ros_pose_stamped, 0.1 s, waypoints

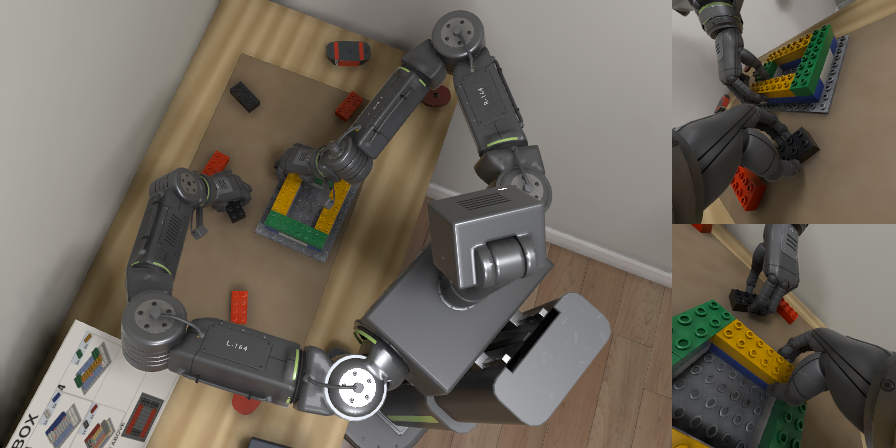R 427 -54 42, 0 0 -100, 95 33 0, 25, tips 13 18 104, 23 56 105, 9 56 104, -9 36 47, -18 35 42. L 481 73 28, 0 0 -100, 33 94 0, 27, tips 13 -18 104, 20 -58 105, 5 -58 105, -9 -35 47, -18 -35 43. Base. Camera 137 322 1346, 12 -27 -96, -73 -67 10
right_pose: {position: {x: 0.4268, y: -0.0537, z: 0.0418}, orientation: {x: 0.580, y: 0.814, z: 0.002, w: 0.000}}
right_gripper: {position: 0.0249}
right_thumb: {thumb_x: 0.0134, thumb_y: 0.0183, thumb_z: 0.1043}
right_index: {index_x: 0.0232, index_y: 0.0558, index_z: 0.1050}
right_middle: {middle_x: 0.0093, middle_y: 0.0560, middle_z: 0.1037}
right_ring: {ring_x: -0.0086, ring_y: 0.0356, ring_z: 0.0468}
right_little: {little_x: -0.0182, little_y: 0.0348, little_z: 0.0425}
left_pose: {position: {x: 0.4812, y: 0.0733, z: 0.0284}, orientation: {x: -0.168, y: -0.986, z: -0.001, w: 0.002}}
left_gripper: {position: 0.0268}
left_thumb: {thumb_x: 0.0125, thumb_y: -0.0185, thumb_z: 0.1043}
left_index: {index_x: 0.0197, index_y: -0.0578, index_z: 0.1051}
left_middle: {middle_x: 0.0053, middle_y: -0.0578, middle_z: 0.1054}
left_ring: {ring_x: -0.0088, ring_y: -0.0350, ring_z: 0.0471}
left_little: {little_x: -0.0185, little_y: -0.0351, little_z: 0.0431}
base: {forward: 0.0000, left: 0.0000, turn_left: 0.000}

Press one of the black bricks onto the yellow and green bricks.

right_pose: {position: {x: 0.4268, y: -0.0526, z: 0.0444}, orientation: {x: 0.582, y: 0.814, z: -0.001, w: 0.000}}
right_gripper: {position: 0.0206}
right_index: {index_x: 0.0225, index_y: 0.0564, index_z: 0.1050}
right_middle: {middle_x: 0.0081, middle_y: 0.0565, middle_z: 0.1037}
right_ring: {ring_x: -0.0081, ring_y: 0.0353, ring_z: 0.0473}
right_little: {little_x: -0.0179, little_y: 0.0348, little_z: 0.0424}
left_pose: {position: {x: 0.4818, y: 0.0736, z: 0.0285}, orientation: {x: -0.164, y: -0.986, z: -0.001, w: 0.002}}
left_gripper: {position: 0.0123}
left_thumb: {thumb_x: 0.0136, thumb_y: -0.0341, thumb_z: 0.1004}
left_index: {index_x: 0.0187, index_y: -0.0500, index_z: 0.1032}
left_middle: {middle_x: 0.0049, middle_y: -0.0500, middle_z: 0.1022}
left_ring: {ring_x: -0.0085, ring_y: -0.0347, ring_z: 0.0473}
left_little: {little_x: -0.0179, little_y: -0.0342, little_z: 0.0430}
